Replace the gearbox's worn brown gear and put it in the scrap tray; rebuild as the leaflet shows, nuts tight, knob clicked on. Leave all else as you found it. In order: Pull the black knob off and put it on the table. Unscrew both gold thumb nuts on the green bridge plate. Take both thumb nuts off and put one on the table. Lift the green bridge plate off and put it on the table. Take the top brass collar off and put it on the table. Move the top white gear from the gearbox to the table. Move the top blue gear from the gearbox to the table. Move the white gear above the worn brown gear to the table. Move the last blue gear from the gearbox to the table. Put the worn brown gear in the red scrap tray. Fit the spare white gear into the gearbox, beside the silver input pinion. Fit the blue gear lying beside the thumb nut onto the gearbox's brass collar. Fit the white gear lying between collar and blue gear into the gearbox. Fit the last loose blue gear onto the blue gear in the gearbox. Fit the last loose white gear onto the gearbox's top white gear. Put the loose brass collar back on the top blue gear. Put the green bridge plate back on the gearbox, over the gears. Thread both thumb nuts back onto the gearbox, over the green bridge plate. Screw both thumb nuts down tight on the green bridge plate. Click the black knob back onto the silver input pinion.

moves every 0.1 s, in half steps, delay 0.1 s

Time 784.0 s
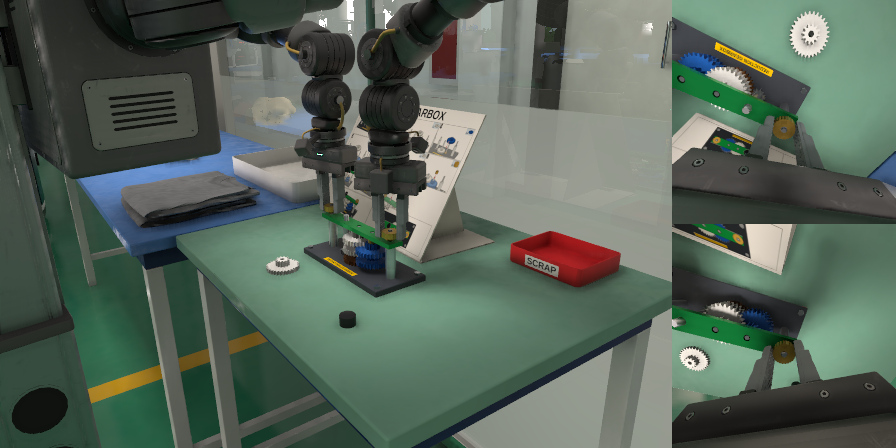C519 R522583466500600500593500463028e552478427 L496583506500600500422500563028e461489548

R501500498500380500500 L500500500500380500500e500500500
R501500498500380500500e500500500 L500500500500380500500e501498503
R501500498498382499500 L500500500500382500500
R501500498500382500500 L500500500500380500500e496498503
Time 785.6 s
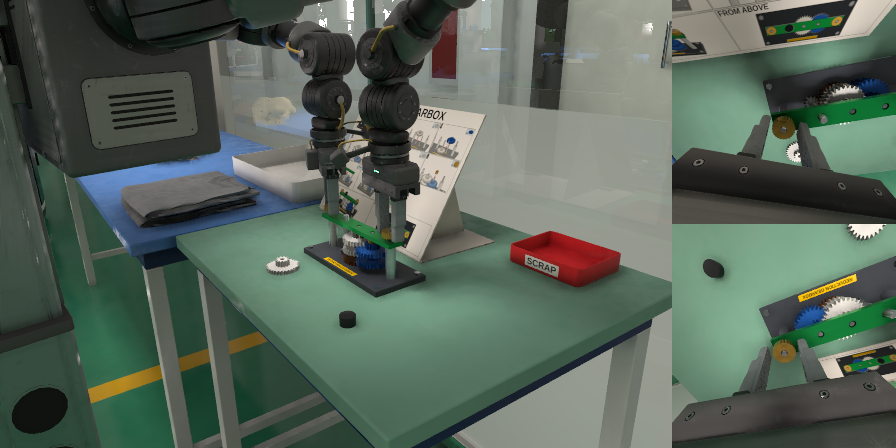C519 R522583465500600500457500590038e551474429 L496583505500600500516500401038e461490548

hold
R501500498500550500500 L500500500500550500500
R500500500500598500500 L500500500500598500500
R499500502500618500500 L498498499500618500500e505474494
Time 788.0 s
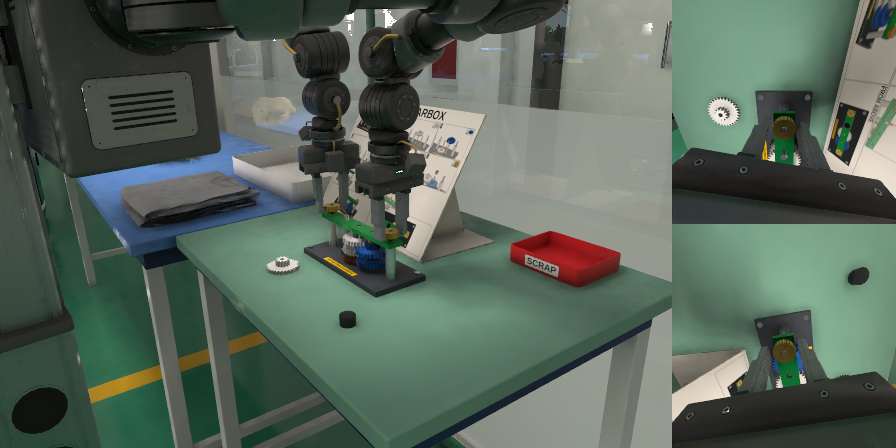C519 R522583465500600500414500450038e555488422 L496583506500600500597500523038e466472540

R500500500500612500462e497488505 L500500500500612500462e499502502
R497500501500570500500 L500500500500570500500
hold
R500498500500504500500 L500500500500504500500
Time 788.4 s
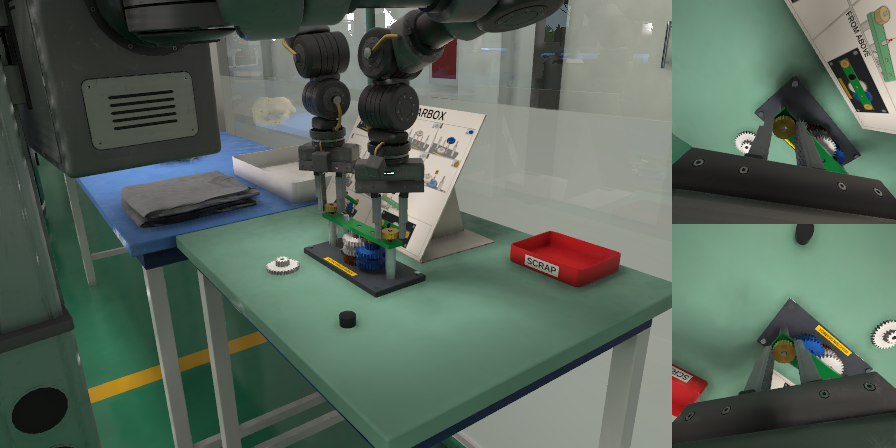C519 R522583465500600500401500512029e555487423 L496583505500600500592500460028e466472540

hold
hold
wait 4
R500496500500452500500 L500500500500450500500
R500496500500402500500e497482505 L500498500500402500500
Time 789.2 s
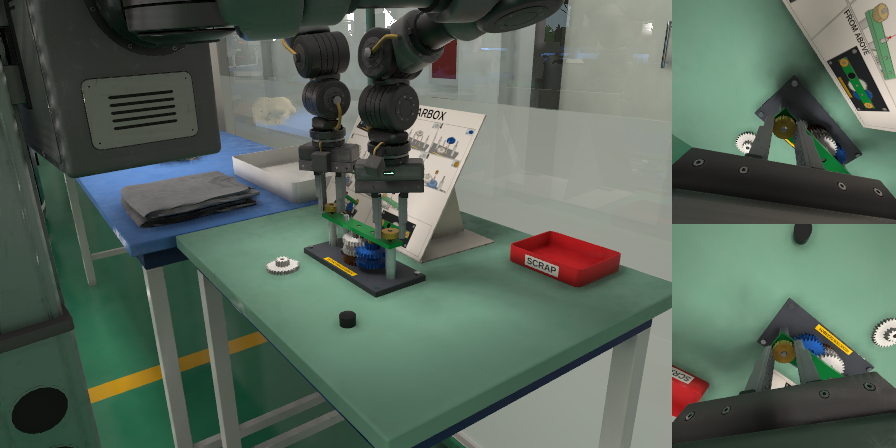C519 R522583465500600500401500512028e555487423 L496583505500600500592500460028e466472540

R500496500500382500500 L500498500500384500500
R500496500500380500500 L500498500500380500500
R500496500500380500500e497482505 L500498500500380500500
R500496500500382500500 L500498500500382500500
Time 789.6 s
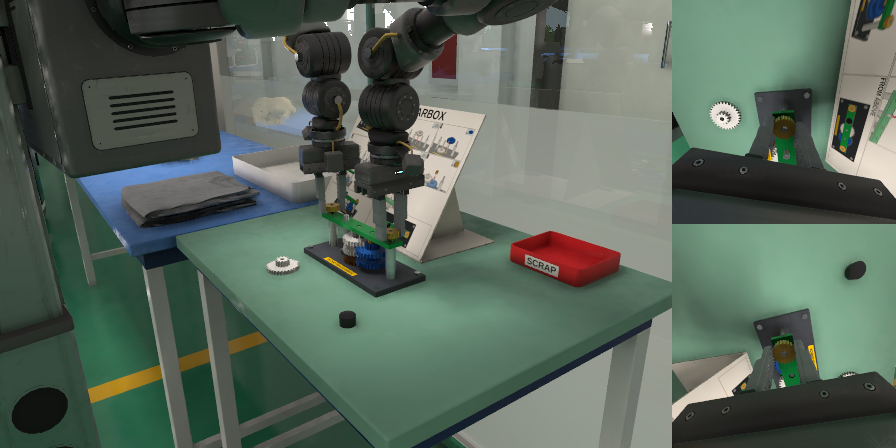C519 R522583465500600500422500438028e554485423 L496583505500600500593500537028e464477543

R500496500500382500500e497478505 L500498500500382500500
R500496500500380500500 L498498499500380500500
R500496500500380500500 L498498499500380500500
R500496500500380500500e493482510 L498498499500380500500
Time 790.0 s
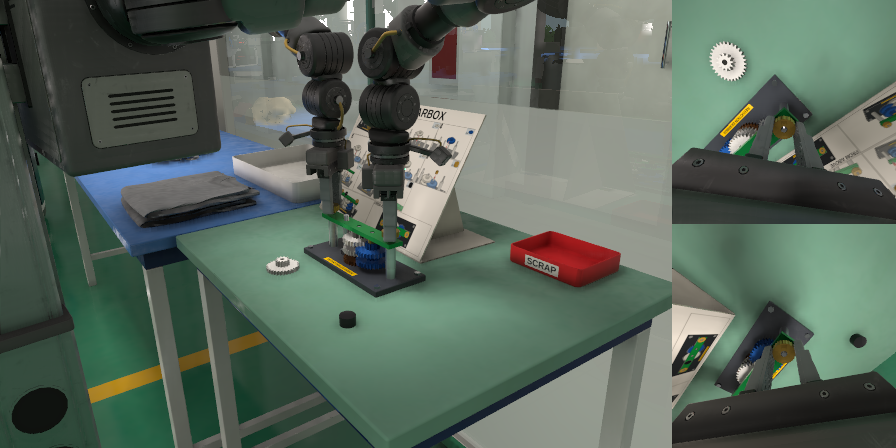C519 R522583465500600500497500400028e553481425 L496583505500600500531500595028e463483546

R500496500500382500500 L498498499500382500500
R500496500501382498500 L498498499498380499500e495516509
R500496500501382498500 L498498499500382500500
R500496500500378500500e493478510 L498498499500380500500e499500502
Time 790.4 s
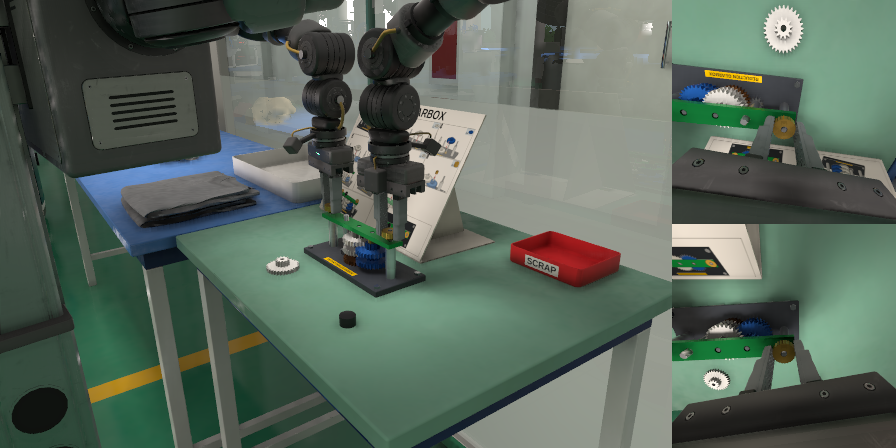C519 R522583465500600500575500434028e552478426 L496583506500600500447500585028e462488548

R500496500500380500500 L498498499500380500500
R500496500501382498500e501500498 L498498499500382500500e500496500
R501496498500380500500 L498498499500380500500e503494499
R501496498500380500500 L498498499500380500500
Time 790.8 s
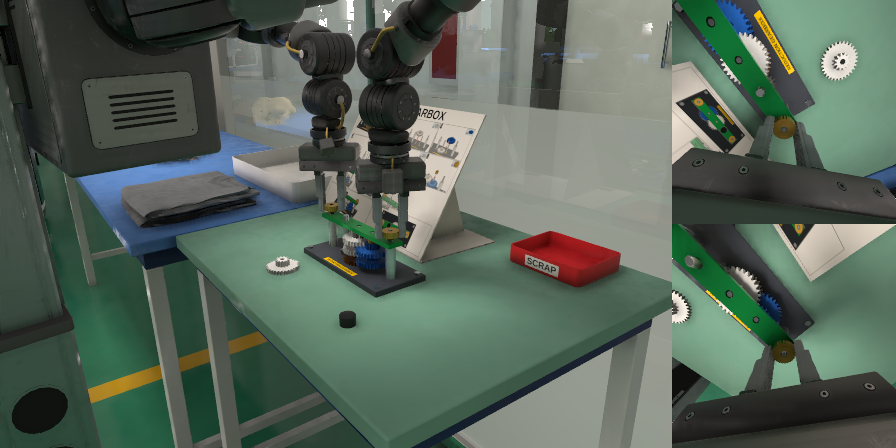C519 R522583465500600500599500516028e552476428 L496583506500600500401500513028e461489548

R500496500500378500500e501500498 L501498498501378498500e499498497
R500496500500380500500 L500498500500380500500e501492498
R500496500500380500500 L501498498500380500500e503496499
R500496500500380500500 L500498500501380498500e502500501
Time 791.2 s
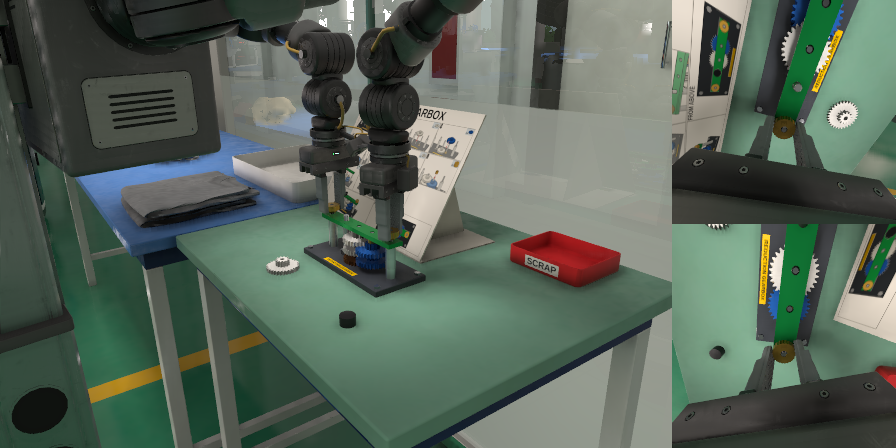C519 R522583465500600500551500586028e552475428 L496583506500600500427500432028e461488548

R500496500500380500500 L500498500501382498500
R500496500500388500510 L500498500500388500510e495512504
R500496500500430500500 L500498500500430500500
L500500500500472500500
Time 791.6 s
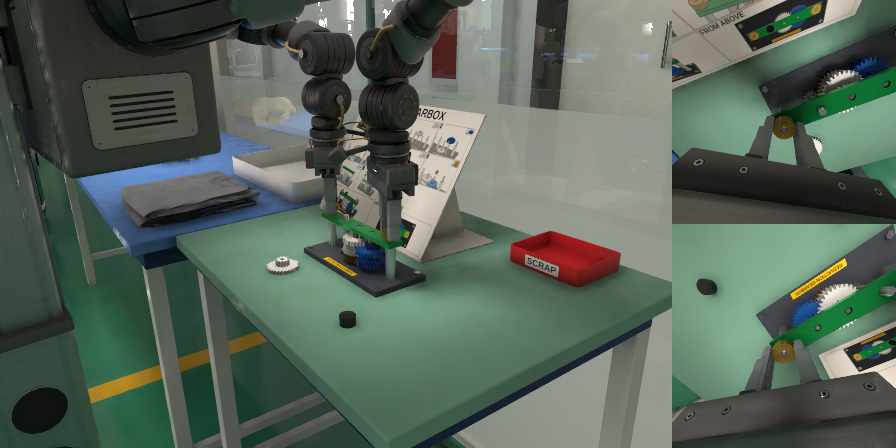C519 R522583465500600500468500595033e550472430 L496583506500600500504500400030e461490549

R501502498500496500500
R501502498 L500500500
hold
hold
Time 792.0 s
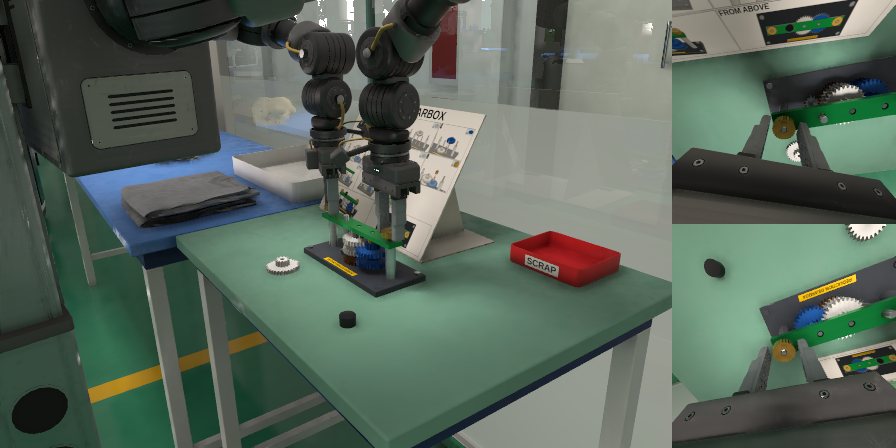C519 R522583465500600500456500590038e550472430 L496583505500600500516500401038e461490549

hold
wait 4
R498500499500548500500 L500500500500548500500
R498500499500596500500 L500500500500594500500
R500500500500614500500 L501498498500614500500e508472493
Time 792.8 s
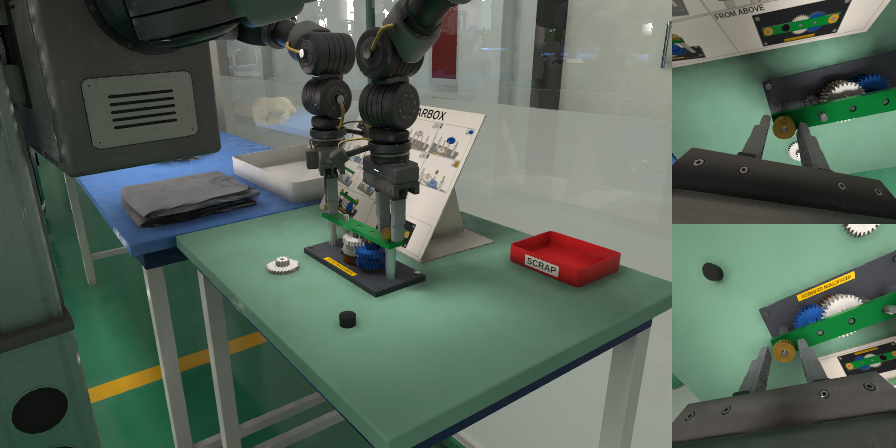C519 R522583465500600500469500595038e550472429 L496583506500600500503500400038e461490548

R500500500500616500500 L499498497500618500500
R500500500500616500500 L500498500501616498500
R500500500500618500500 L498500499500618500500
R500500500500616500500 L500500500500616500500e506472492
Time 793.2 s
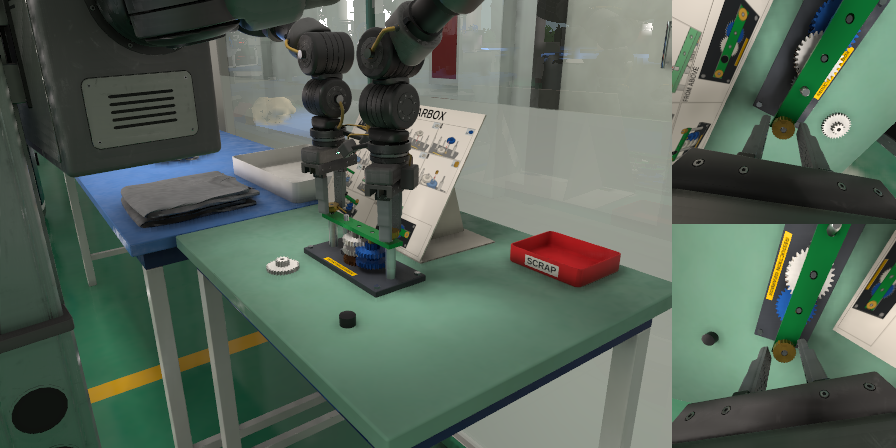C519 R522583465500600500551500586038e552476427 L496583505500600500427500432038e462485547

R500500500501616498500 L500500500500616500500
R500500500501618498500 L500500500500618500500
R498500499500618500500e503512495 L500500500500618500500
R500498500500618500500 L500498500500618500500e507472486
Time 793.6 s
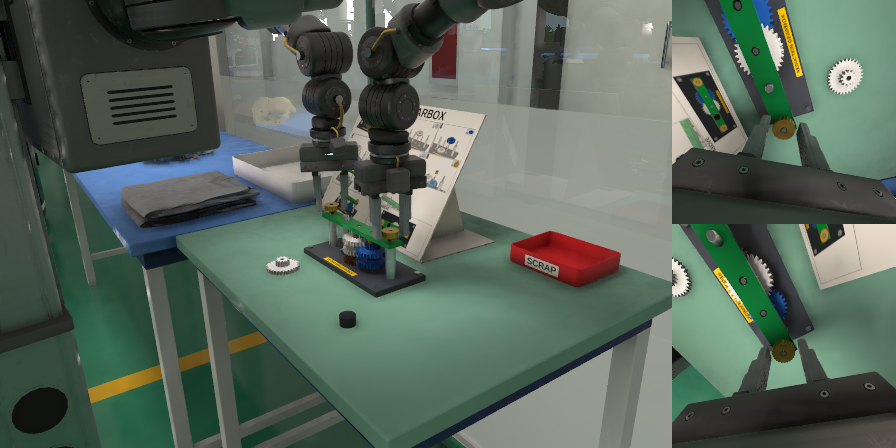C519 R522583465500600500598500518038e553480425 L496583505500600500401500511038e464480545

R500500500500616500500 L500498500500616500500
R500500500500616500500 L500498500500616500500
R498502499500616500500 L500500500500616500500e507474483
R500500500500618500500 L500500500500616500500
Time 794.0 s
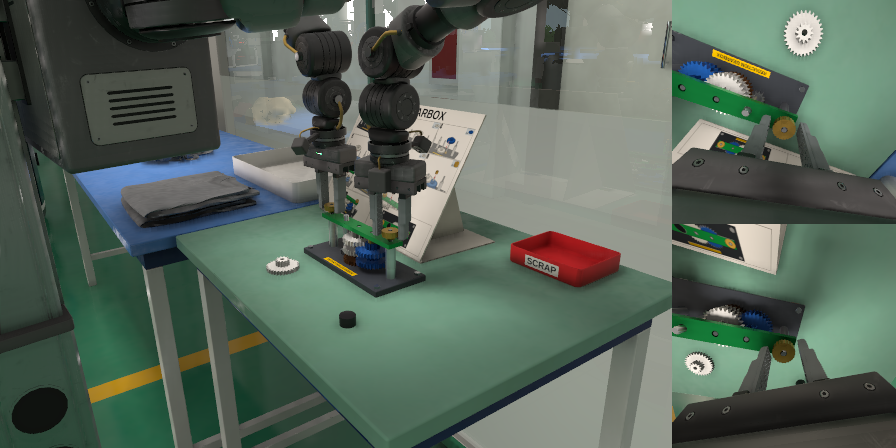C519 R522583465500600500578500437038e554483424 L496583505500600500443500582038e465475542

R500500500500618500500e504512497 L500500500500618500500e500490496
R499498502500618500500 L498498499500618500500
R498498499500616500500 L497500501498618499500e496504507
R500500500500616500500 L499500502500616500500
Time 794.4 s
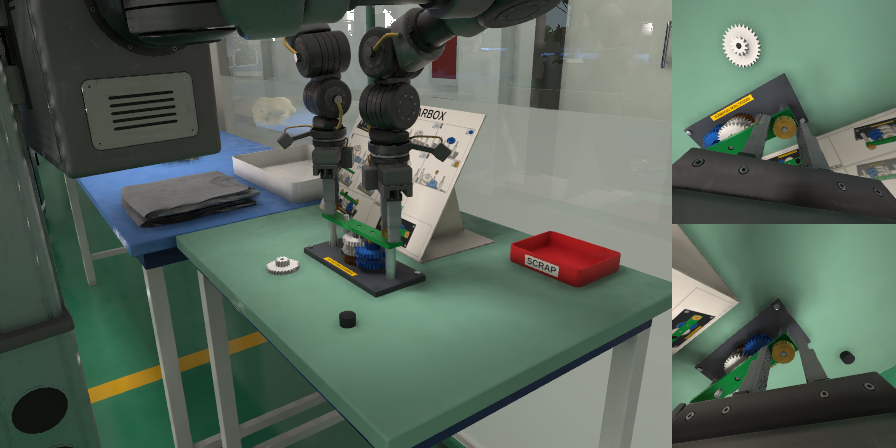C519 R522583465500600500503500400038e555486423 L496583505500600500525500597038e466471539

R500500500500616500500 L500500500500616500500e498504504
R500500500500618500500e500494504 L501498498500618500500
R498500499500618500500e497486505 L500500500500618500500e499502502
R497498501500618500500 L500500500500616500500e499500502
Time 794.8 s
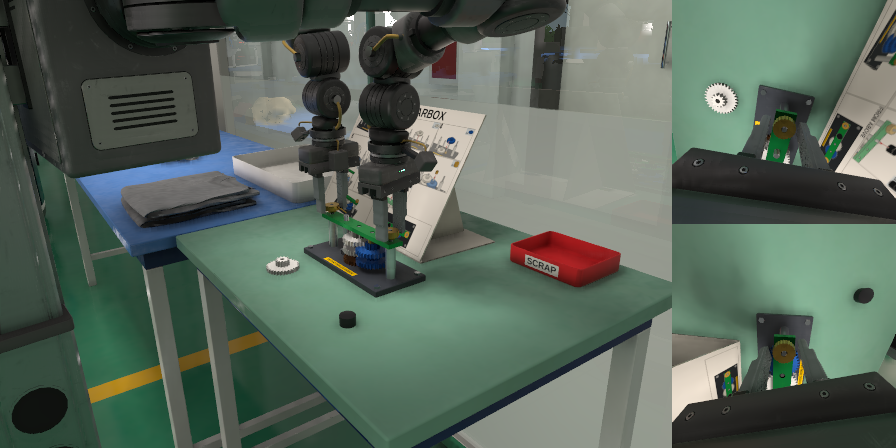C519 R522583465500600500426500432038e555488422 L496583505500600500590500544038e466471540

R498500499499618502500 L497500501500616500500
R500500500500616500500 L500498500500618500500
R503500499500608500462e500508500 L501500498500610500462
R500500500500568500500 L501500498500568500500
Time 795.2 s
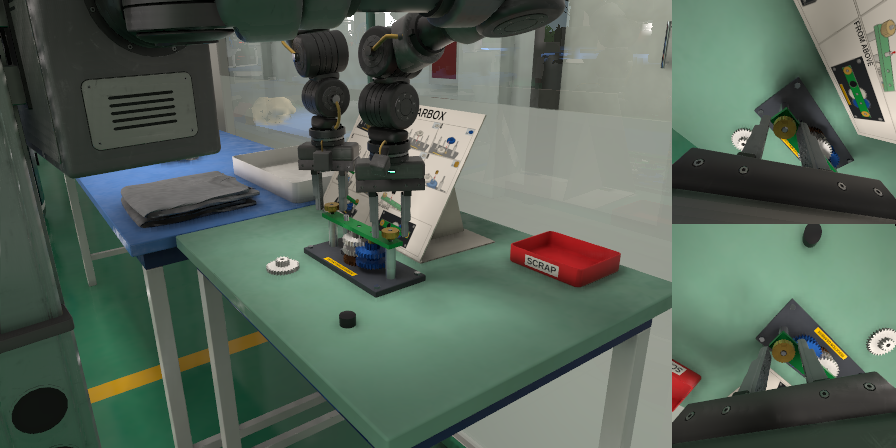C519 R522583465500600500401500512038e555490422 L496583506500600500592500460038e466470538

R499500502500526500500 L499500502500526500500
R497500501 L499500502
hold
hold
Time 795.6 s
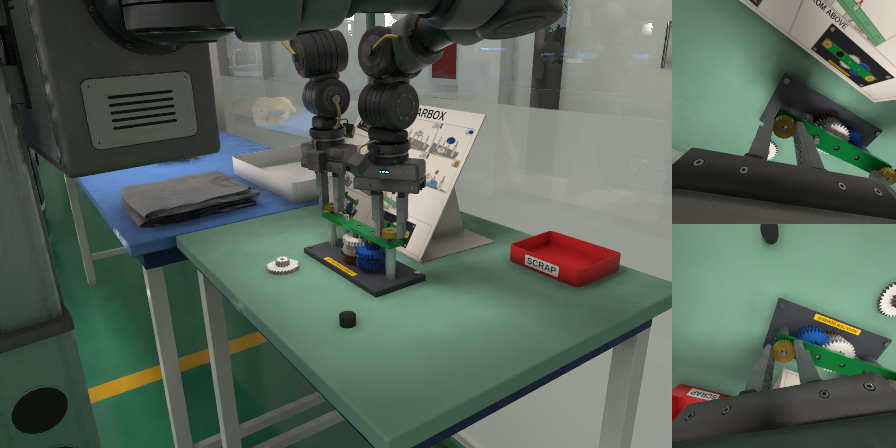C519 R522583465500600500409500542028e555490422 L496583505500600500575500434028e467468537

hold
hold
R500500500500452500500 L502500501500452500500
R500500500500404500500 L502500501500404500500
R500500500500384500500 L500500500500384500500
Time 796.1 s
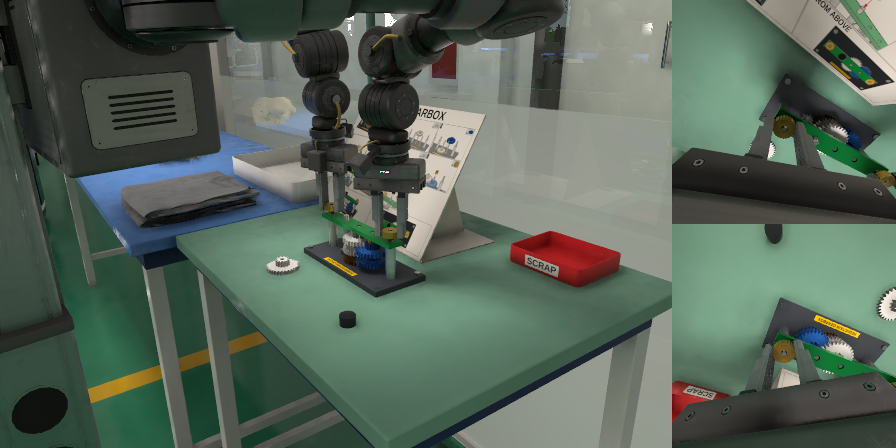C519 R522583465500600500404500529028e555489422 L496583505500600500583500444028e467469538

R500500500500384500500e500484504 L500500500500384500500
R500498500500386500500 L499498502500384500500
R500498500500384500500 L499498502500382500500
R500498500500384500500e498482508 L499498502500384500500e494516512
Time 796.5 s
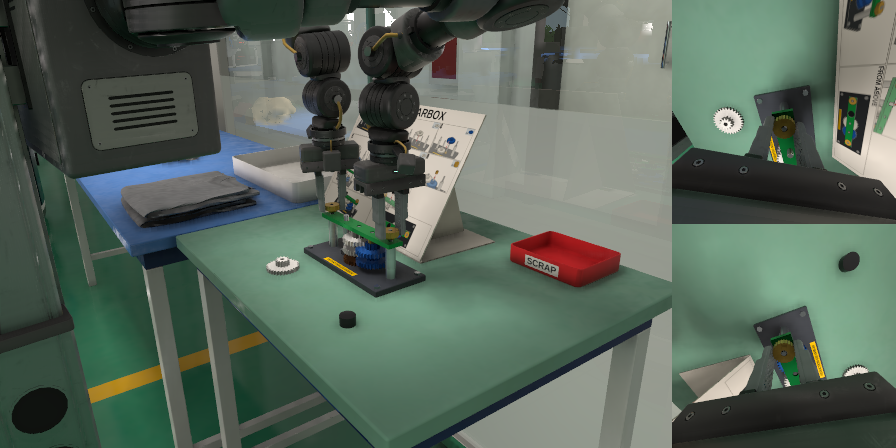C519 R522583465500600500415500447028e555487422 L496583505500600500596500526028e465474542

R500498500500382500500 L499498502500382500500
R500498500500384500500 L499498502500384500500
R500498500500384500500 L497498501500384500500
R500498500500384500500e496478507 L497498501500384500500
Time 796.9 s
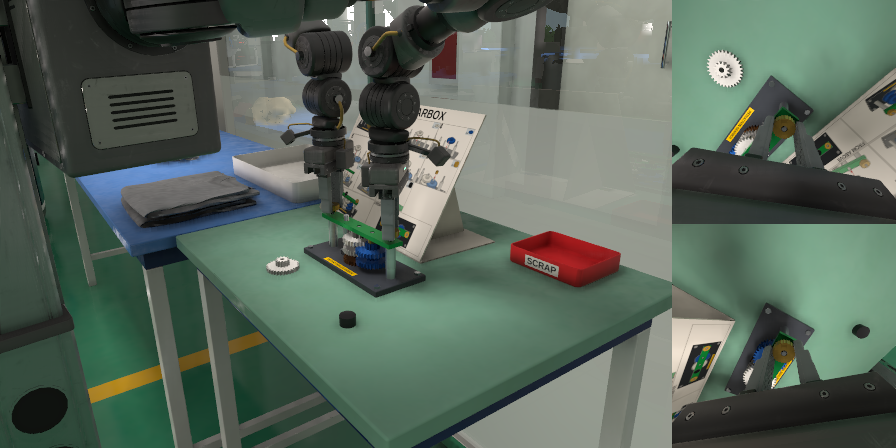C519 R522583465500600500484500401028e554484424 L496583505500600500543500590028e464479545

R500498500500382500500 L498498499500384500500
R500498500501382498500 L498498499500384500500
R500498500501384498500 L498496499500384500500e495516509
R500496500500382500500 L498496499500382500500
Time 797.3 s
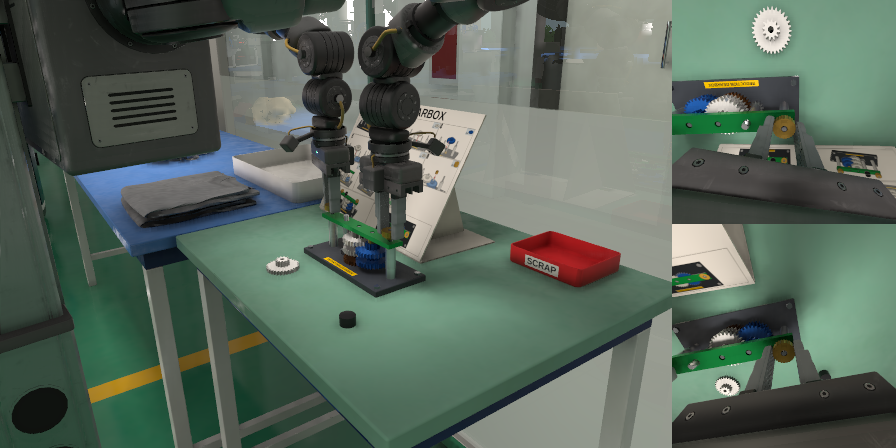C519 R522583465500600500564500423028e553480425 L496583506500600500461500592028e462485547

R500496500500384500500e493480510 L498496499500382500500
R500496500501382498500 L498496499500382500500e498510504
R500496500501384498500 L499496497500384500500e503496499
R500496500500384500500 L499496497500384500500
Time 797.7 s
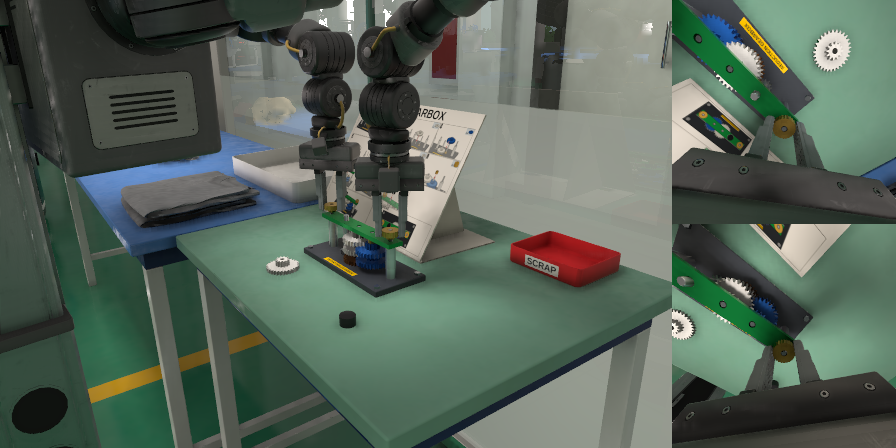C519 R522583465500600500600500499028e552477427 L496583506500600500404500530028e461488548

R500496500500384500500 L499496497500384500500e498494499
R500496500500382500500e504498497 L499496497500384500500e503492499
R500496500500384500500 L499496497500384500500e500498500
R501496498500384500500e500496500 L501494498500384500500e499494502
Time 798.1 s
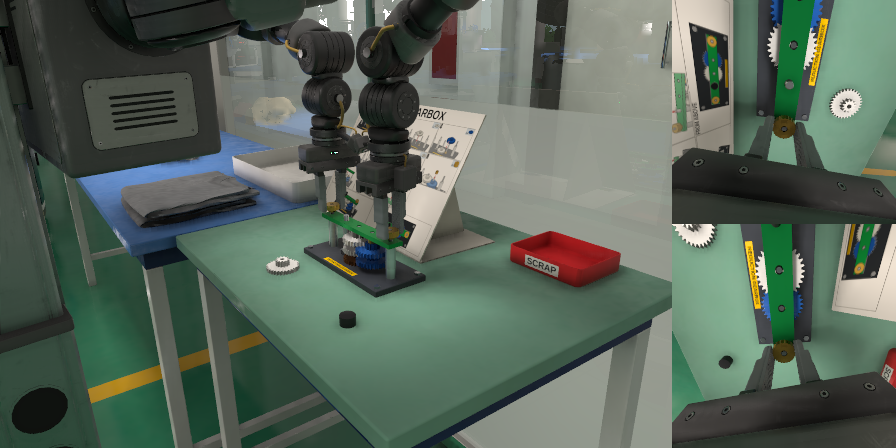C519 R522582465500600500566500575028e551475428 L496583506500600500415500447028e462488548

R498498499500382500500 L501496498501382498500
R500498500500384500500e494482508 L501498498501382498500e496512507
R500500500500390500500 L500500500498390499500e495508506
R500500500500430500500 L500500500498430499500
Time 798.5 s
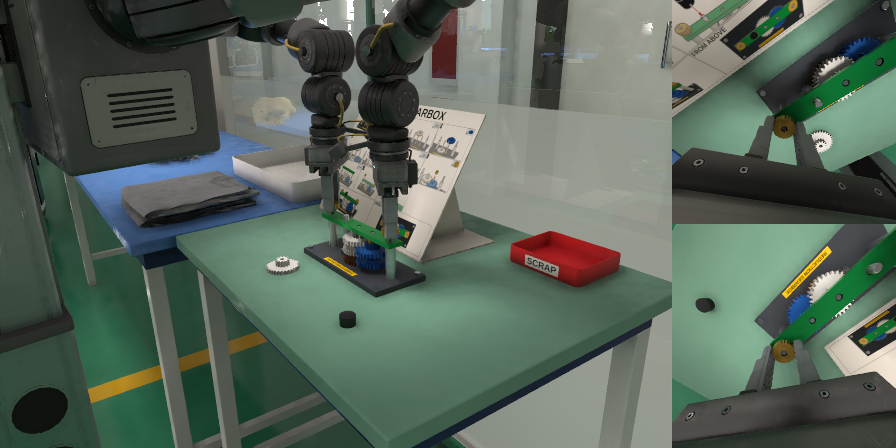C519 R522582465500600500487500599028e551473429 L496582506500600501484501401028e461489548

R501498498500472500500
L500500500500496500500
hold
R500496500 L500494500
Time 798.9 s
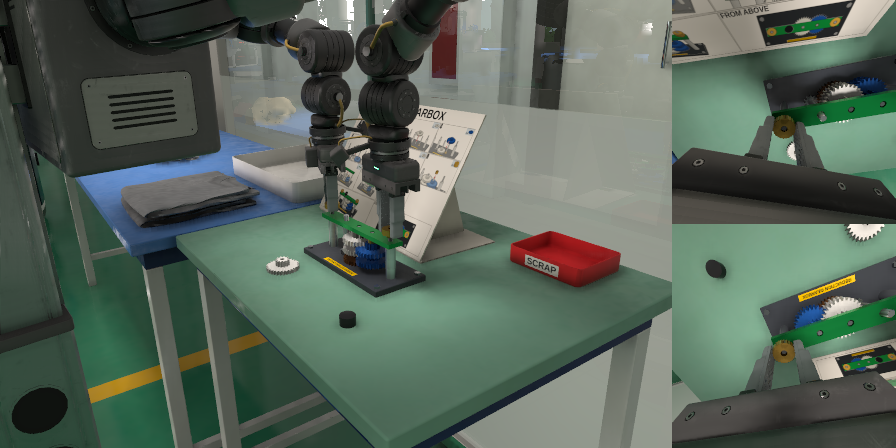C519 R522582465500600500457500590028e550471429 L496582506500600500515500401028e461489549

R500470500 L500472500
R499446493500508500500 L496450503e497444501
R503446459500540500500 L474454525e478434520
R508466421500576500500 L445472544e457458543
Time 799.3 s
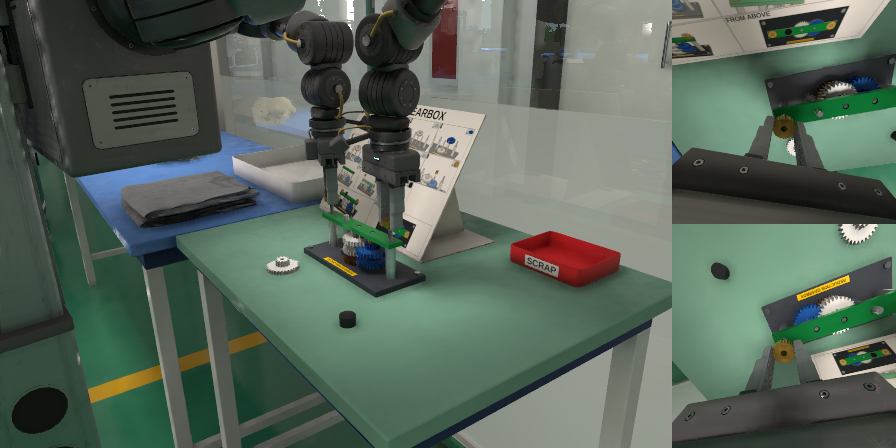C519 R522576465500600500459500591028e550467427 L496577506500600500515500401028e461484549

R509498401500596500500e544524408 L431496559e438488562
R512528400500596500500e545556406 L428514564e431506563
R511554402499596502500e538582407 L429528567e427518561
R510566408499598502500 L429530567e428518555
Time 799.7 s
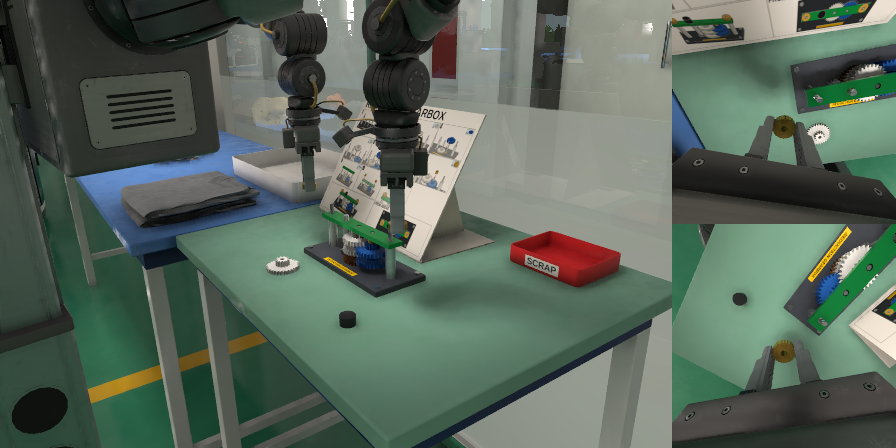C519 R524575446500600500520500598028e558470409 L483575517501600500515500401028e449480560

R508582421500598500500e519598422 L428532564e425522553
R507590440498592499500e509604435 L429532562
R502590465498558499500e501590464 L437528555e423526539
R501580485501520498500e496566486 L452522545e439524529
